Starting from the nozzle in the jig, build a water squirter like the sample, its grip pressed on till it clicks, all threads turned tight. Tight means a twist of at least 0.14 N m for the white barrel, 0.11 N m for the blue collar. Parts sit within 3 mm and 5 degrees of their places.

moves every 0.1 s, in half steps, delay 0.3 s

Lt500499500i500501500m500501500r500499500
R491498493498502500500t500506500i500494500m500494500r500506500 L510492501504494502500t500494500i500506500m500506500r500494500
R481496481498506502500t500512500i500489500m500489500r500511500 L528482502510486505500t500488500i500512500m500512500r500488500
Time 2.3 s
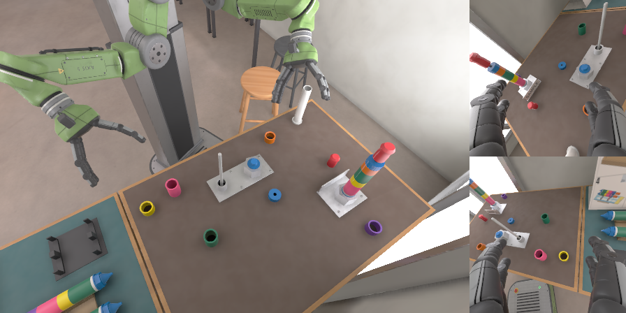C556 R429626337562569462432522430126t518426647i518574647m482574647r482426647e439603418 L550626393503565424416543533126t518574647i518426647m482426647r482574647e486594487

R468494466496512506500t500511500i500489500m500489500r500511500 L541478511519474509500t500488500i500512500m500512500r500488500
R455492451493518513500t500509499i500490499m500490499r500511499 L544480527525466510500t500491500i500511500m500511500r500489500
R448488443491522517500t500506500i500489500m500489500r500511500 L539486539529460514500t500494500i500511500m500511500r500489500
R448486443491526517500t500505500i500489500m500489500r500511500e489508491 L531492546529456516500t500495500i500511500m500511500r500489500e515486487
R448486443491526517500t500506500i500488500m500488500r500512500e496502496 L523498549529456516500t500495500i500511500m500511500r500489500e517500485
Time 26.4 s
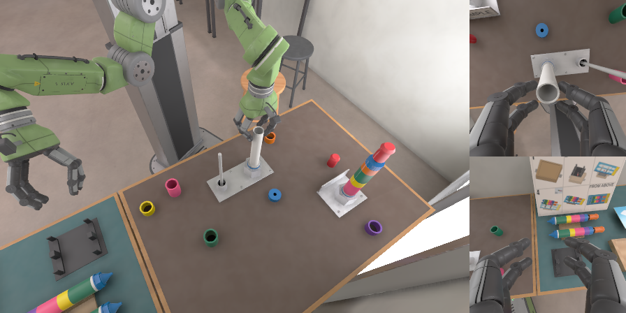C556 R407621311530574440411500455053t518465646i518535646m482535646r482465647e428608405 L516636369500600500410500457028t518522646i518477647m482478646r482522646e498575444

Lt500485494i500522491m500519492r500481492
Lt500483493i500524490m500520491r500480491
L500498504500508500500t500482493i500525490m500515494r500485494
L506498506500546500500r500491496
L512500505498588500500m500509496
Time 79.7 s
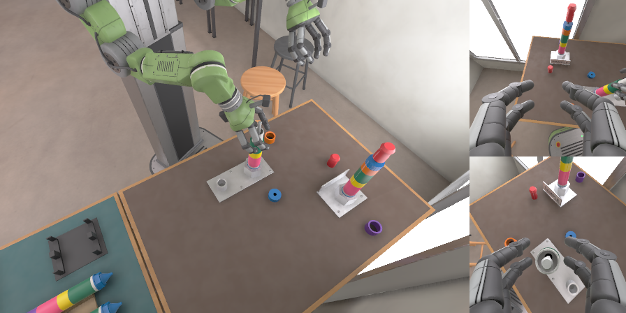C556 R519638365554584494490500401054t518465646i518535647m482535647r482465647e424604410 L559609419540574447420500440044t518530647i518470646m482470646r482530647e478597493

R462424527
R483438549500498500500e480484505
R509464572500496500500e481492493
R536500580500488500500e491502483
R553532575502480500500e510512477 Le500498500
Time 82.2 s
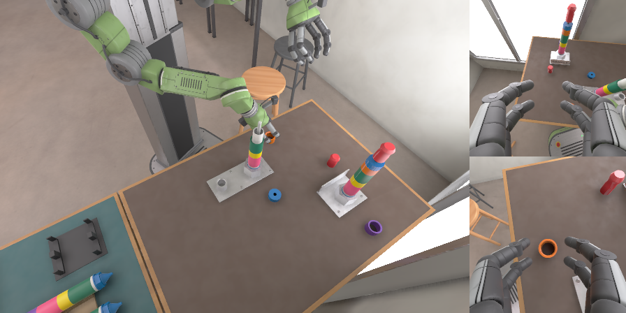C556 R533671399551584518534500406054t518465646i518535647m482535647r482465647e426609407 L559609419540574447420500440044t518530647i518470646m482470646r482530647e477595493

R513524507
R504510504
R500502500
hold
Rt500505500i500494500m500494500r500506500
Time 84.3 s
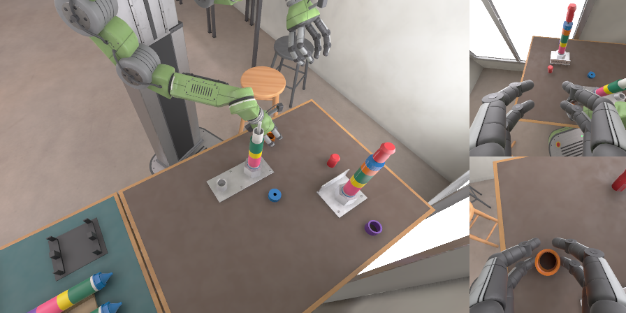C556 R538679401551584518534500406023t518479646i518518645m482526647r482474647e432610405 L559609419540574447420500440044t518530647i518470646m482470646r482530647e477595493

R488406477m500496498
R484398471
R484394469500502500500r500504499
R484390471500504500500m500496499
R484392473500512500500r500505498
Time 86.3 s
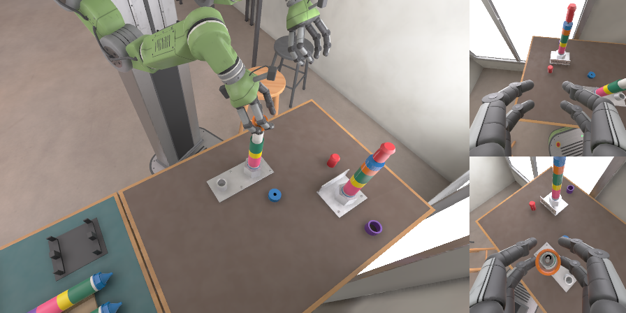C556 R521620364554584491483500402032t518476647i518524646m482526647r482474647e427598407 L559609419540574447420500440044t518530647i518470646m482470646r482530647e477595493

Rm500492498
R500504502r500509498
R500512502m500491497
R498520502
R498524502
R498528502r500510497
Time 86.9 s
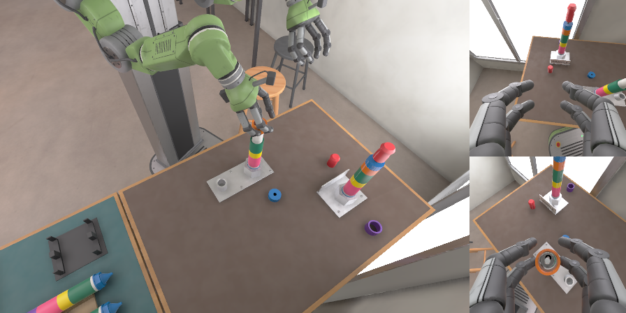C556 R521622365554584490483500402032t518476647i518524646m482525647r482474647e426598408 L559609419541574447420500440044t518530647i518470646m482470646r482530647e477595493

R498536500
R500538500
R500530500r500510497
R498518502t500494500i500506500m500497498r500504498
Rt500489500i500511500m500503498r500498498
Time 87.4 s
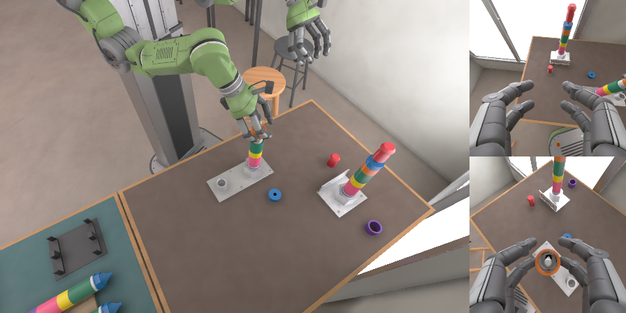C556 R521630365554584491483500401032t518476647i518524646m482525647r482474647e424600409 L559609419541574447420500440044t518530647i518470646m482470646r482530647e477595493

Rm500504498r500496498
Rm500505499r500494499
Rm500506501r500493501
hold
Rm500504501r500496501
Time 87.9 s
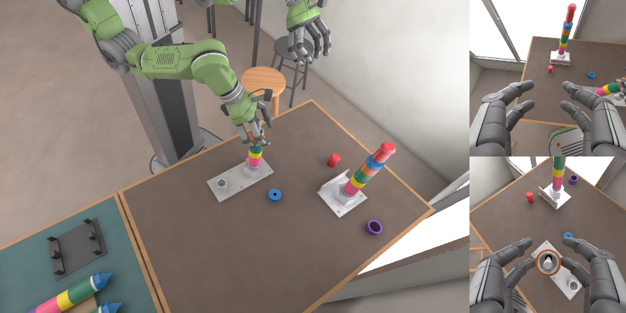C556 R521634365554584490483500401050t518467647i518533646m482528645r482473645e423601409 L559609419541574447420500440044t518530647i518470646m482470646r482530647e477595493

Rm500502501r500498501
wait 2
R488482503
R476462504
R466446506
R462440505500498502500
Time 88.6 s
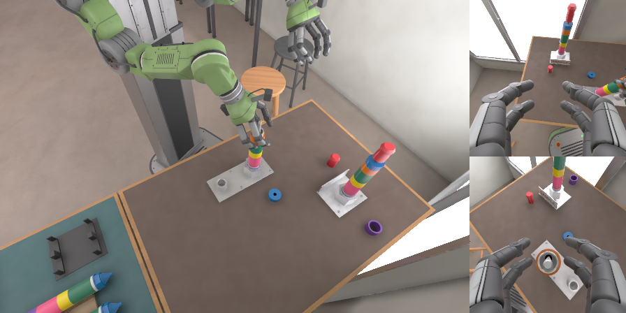C556 R521634365554584490483500401054t518465647i518535646m482535647r482465647e423601409 L559609419541574447420500440044t518530647i518470646m482470646r482530647e477595493

R474434496494490504500
R491434481487482509500t500503500i500498500m500497500r500503500
R519442453479468515500t500505500i500496500m500495500r500505500e571484451
R543456429473456522500m500495500r500505500e601484429
R559486418470444526500t500505500i500495500m500495500r500505500
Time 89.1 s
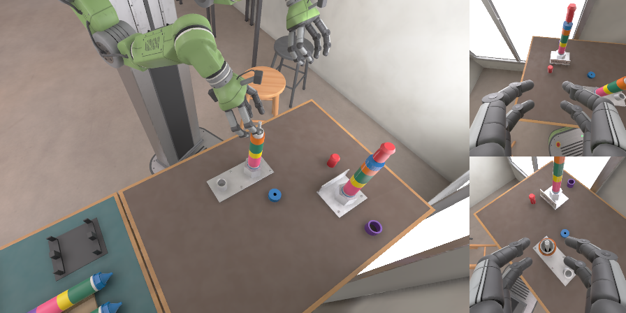C556 R513621365553584491486498401054t518465647i518535646m482535647r482465647e421597411 L559609419541574447420500440044t518530647i518470646m482470646r482530647e477595493

R561520422468438528500t500505500i500496500m500495500r500505500
R556552434470432530500i500496500
R551574450472426532500t500501500i500499500
R542590469476422532500t500505499i500493499m500492498r500508498
R531600486480420529500t500501500i500498500m500499500r500501500
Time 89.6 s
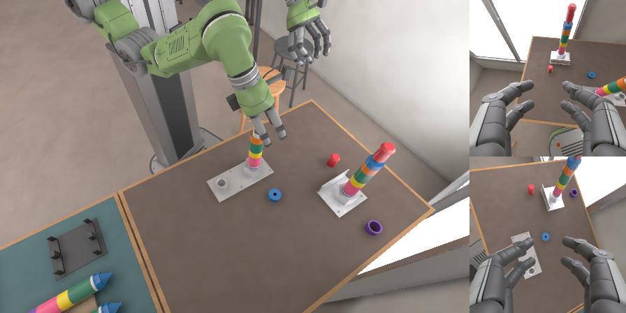C556 R524614348540591490530476408042t518472647i518530646m482529647r482471647e444593395 L559609419541574447420500440044t518530647i518470646m482470646r482530647e477595493

R520606499486418527500
R512610503490420527500t500498501r500497501
R508610505494424524500
R504610506497428520500t500499500m500501500
R500610504501436518500
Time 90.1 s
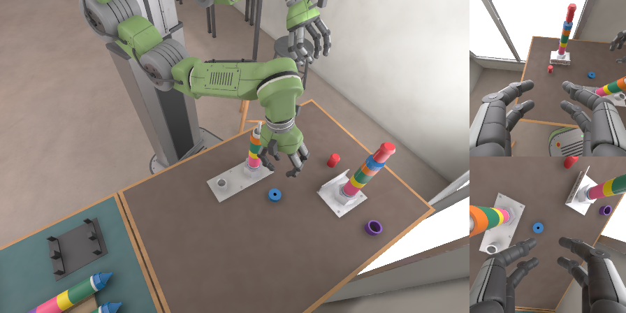C556 R533638340519598493588480457034t518475646i518526646m482524646r482476646e459595386 L559609419541574447420500440044t518530647i518470646m482470646r482530647e477595493

R500604502503446514500
R500582502503462508500
R498560504502476504500
R496532504
hold
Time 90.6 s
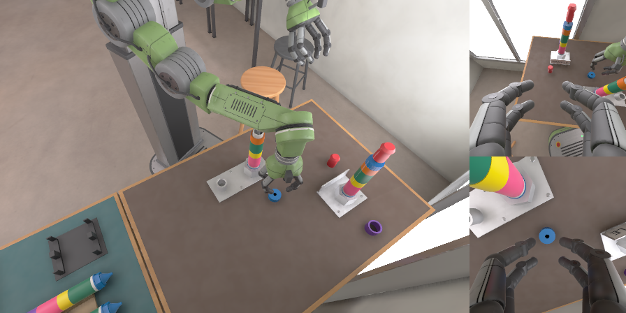C556 R535666340502600499599498517036t518474647i518526646m482526647r482475647e468597382 L559609419541574447420500440044t518530647i518470646m482470646r482530647e477595493

hold
R498500502500500500500
R498500500
R498506500
R498516500
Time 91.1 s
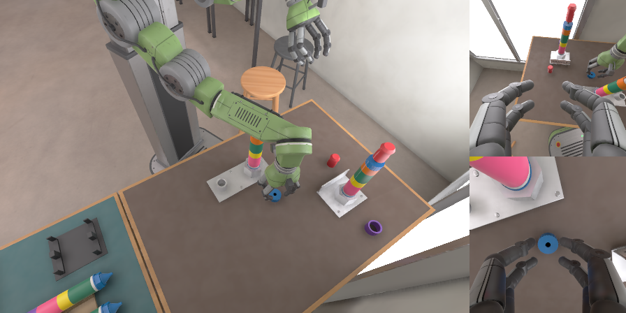C556 R535674341500600500596500527036t518474647i518526646m482526647r482475647e470597381 L559609419541574447420500440044t518530647i518470646m482470646r482530647e477595493

R500524502
R500528502
R498528502
R498522500
R498512500
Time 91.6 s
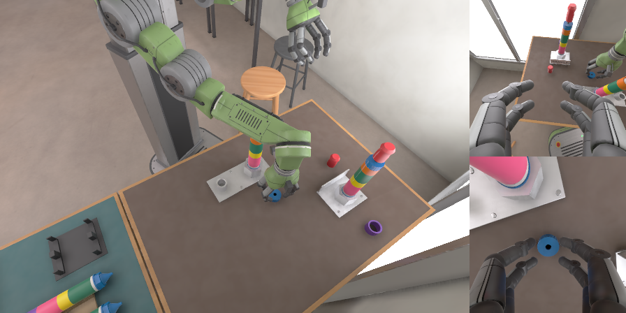C556 R535677341500600500596500527036t518474647i518526646m482526647r482475647e471597380 L559609419540574447420500440044t518530647i518470646m482470646r482530647e477595493

R498504500
hold
hold
Rt500506500i500495500m500495500r500505500
Rt500510500i500490500
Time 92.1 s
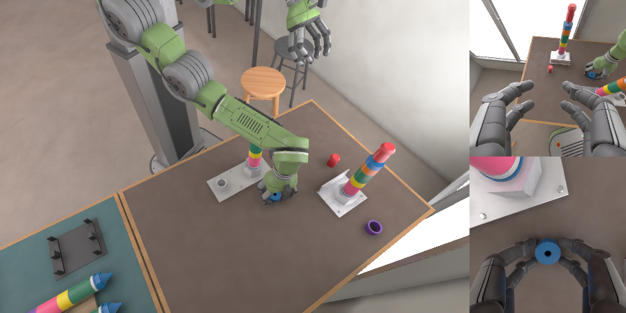C556 R535682341500600500596500528036t518474647i518526646m482526647r482475647e472597379 L559609419540574447420500440044t518530647i518470646m482470646r482530647e477595493

Rt500505500m500495500r500505500
Rt500505500i500496500m500495500r500505500
Rm500495500r500505500
Rt500501500i500499500m500498500r500502500
Rt500511495i500482493m500483493r500517493
Rt500517492i500473488m500474488r500525488
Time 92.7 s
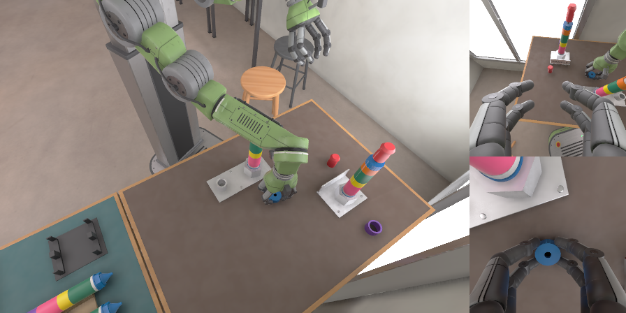C556 R535682341500600500596500528021t518481647i518518646m482521647r482479647e472597379 L559609419540574447420500440044t518530647i518470646m482470646r482530647e477595493

Rt500514494i500478491m500479491r500521491
Rt500512495i500482493m500483493r500518493
Rm500484494
hold
hold
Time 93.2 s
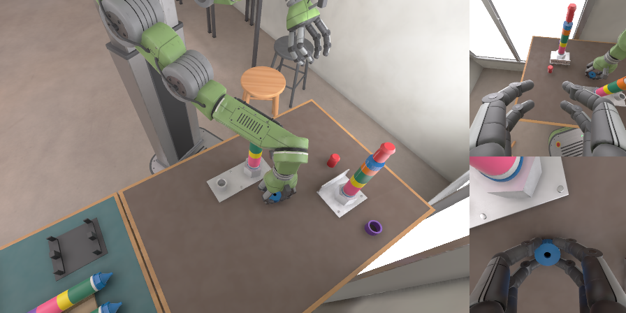C556 R535682341500600500596500528015t519484646i518515645m482517645r482483646e472597379 L559609419540574447420500440044t518530647i518470646m482470646r482530647e477595493

R500480500
R504460498500494500500
R518438493500472500500
R531422486500448500500
R539410485500426500500t499513495i500480491m500482493r500520492e531470486
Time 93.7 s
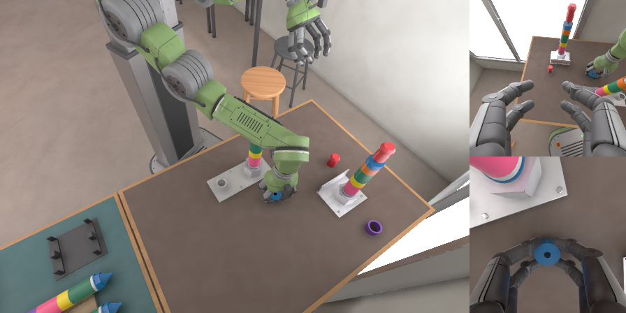C556 R535680340500600500596500528015t520484646i518516646m482517645r482483646e472597380 L559609419540574447420500440044t518530647i518470646m482470646r482530647e477595493

R539410491500412500500t499514494i500478490m501480492r501521491e531470488
R534412498500404500500e528472492
R524416504500404500500i501479490m501481492r501521491e524472494
R517418511500404500500i501479491m501481492r501521491e516476499
R509422515500404500500e514482501
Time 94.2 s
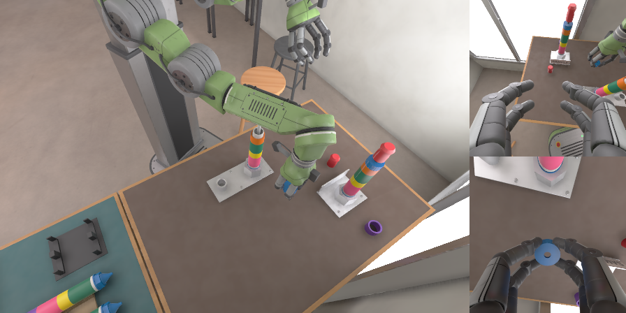C556 R544659338500600500564500577015t520485646i518516646m482517645r482483646e477592377 L559609419541574447420500440044t518530647i518470646m482470646r482530647e477595493

R503426518500404500500e510486503
R498430522500404502500e506490506
R490430527500404502500t498513495i501480491m501482493r501520492
R482434529500404500500
R474438534502404500500
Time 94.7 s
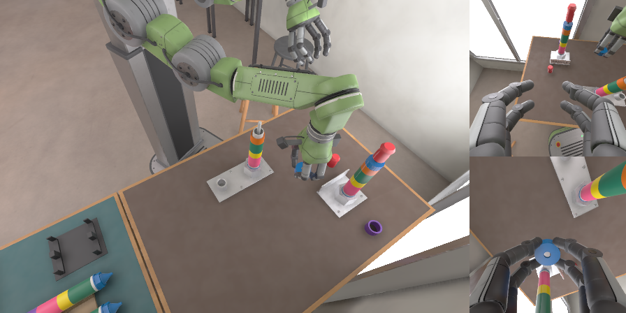C556 R548638341500600500480500598015t520485646i518515646m482516645r482483646e480587378 L559609419540574447420500440044t518530647i518470646m482470646r482530647e477595493

R466442536500404502500
R457446539500404502500
R447452544500404502500i501480491m501482492r501519492
R437458548502404502500t499513495i501481492m501482493r501519493
R427466551502406502500i501481492m501483493r501519493
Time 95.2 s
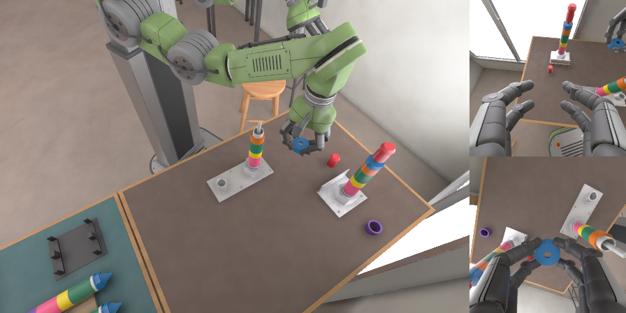C556 R542622349500600499411501547015t519484646i518515645m482517646r482483646e477586382 L559609419540574447420500440044t518530647i518470646m482470646r482530647e477595493

R421478549502414502500i501481492m501483493r501519493
R421492547502426502500t499512495i501481492m501483493r501518493
R442510532502452502500i501482492m501484493r501518493
R465520518500474502500i501482493m501484494r501517493
R484518507i501482493m501484494r501517493
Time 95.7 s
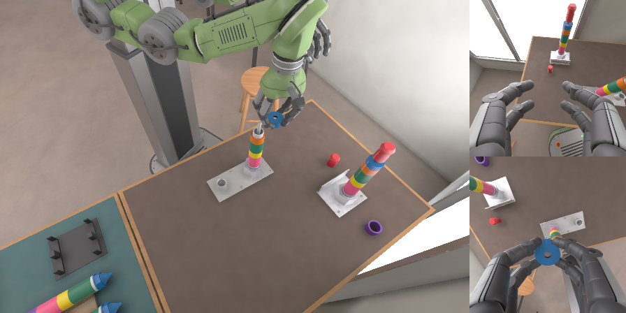C556 R524613362501600499406501465015t519484646i518515646m482517646r482483646e461579391 L559609419540574447420500440044t518530647i518470646m482470646r482530647e477595493

R496508502502498502500i501482493m501484494r501517493
R500502500502500502500t499511495i501482492m501484493r501517493
Ri501482492m501484493r501517493
R496498502i501483493m501485494r501516494
R494506502t499512495i501482492m501484493r501517493
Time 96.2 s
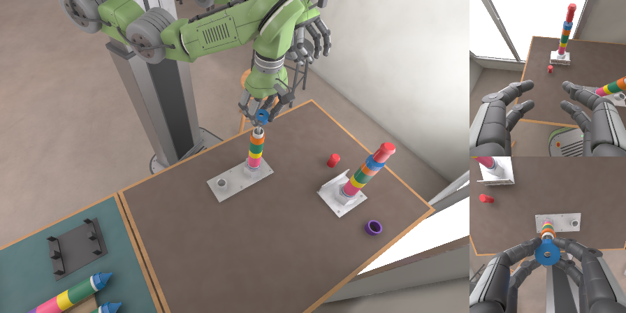C556 R518616365500600500414500449016t519484646i518516646m482517646r482483646e453581395 L559609419540574447420500440044t518530647i518470646m482470646r482530647e477595493

R496514502t499513495i501481492m501483493r501519493
R498516502i501480491m501482492r501519492
R498518502i501480491m501482492r501519492
R498524500i501480491m501482493r501519492
R498534500i501481491m501483493r501519492
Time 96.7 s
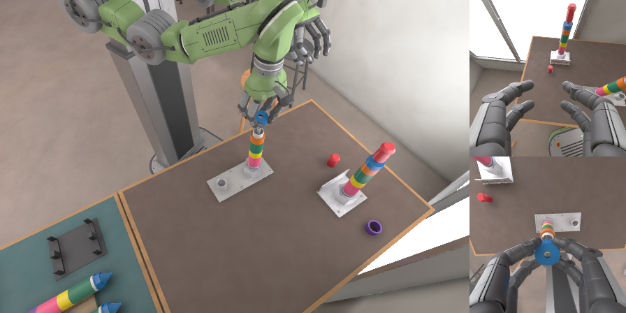C556 R518618365500600500414500449015t519484646i518515646m482517646r482483646e453582395 L559609419541574447420500440044t518530647i518470646m482470646r482530647e477595493

R498534502i501481491m501483493r501519492
R498532502i501481491m502483493r502519492
R498526500t499513494i502481492m502483493r502519492
R498518500i502481492m502483493r502519492
R498508500i502481492m502483493r502519492
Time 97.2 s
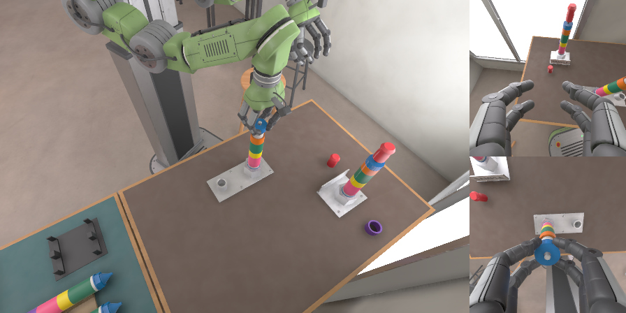C556 R518625365500600500414500449015t519484646i518515645m482517645r482482646e452588395 L559609419540574447420500440044t518530647i518470646m482470646r482530647e477595493

R498502502500508500500t499514494i502480491m502482492r502520491
R498502502500546500500i502479491m502481492r502521491
R498502502500586500500i502479490m502480492r502521491
R496502500500608500500t499515494i502478490m502480492r502521491
R496502500500612500500i502478490m502480492r502521491
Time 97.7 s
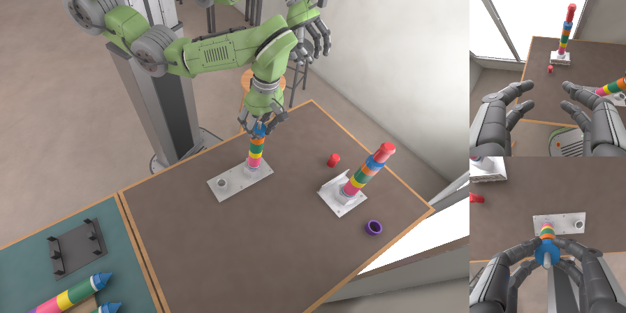C556 R518629365500600500411500454015t519484646i518515645m482517646r482483646e452591396 L559609419540574447420500440044t518530647i518470646m482470646r482530647e477595493

R498502500500612500500i502479490m502480492r502521491
R498502502500612502500t499514494i502479490m502481492r502521491
R496502502500612502500i502479491m502481492r502521491
R496502502500612500500i502479491m502481492r502520492e496488502
R498502500500614500500i502479491m502481492r502520492e498496500
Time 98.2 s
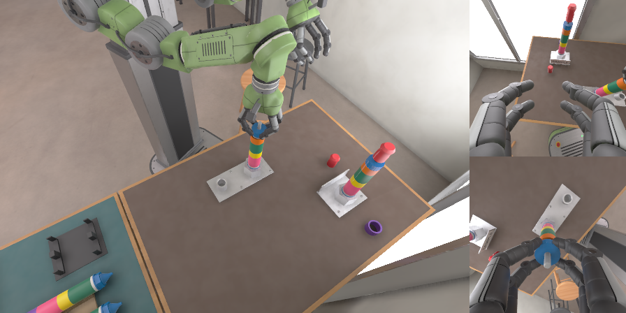C556 R518629365500600500412500548015t519484646i518515645m482517646r482483646e450586396 L559609419540574447420500440044t518530647i518470646m482470646r482530647e477595493

R498502500500612500500i502479490m502481492r502520491e500500500
R498502500500612500500i502479490m502481492r502520491e500500500
R496502502500612500500i502479490m502481492r502520491e500500500
R498502502500612500500i502479491m502481492r502520492e500502500
R498502502500612500500i502479491m502480492r502520492e500502500
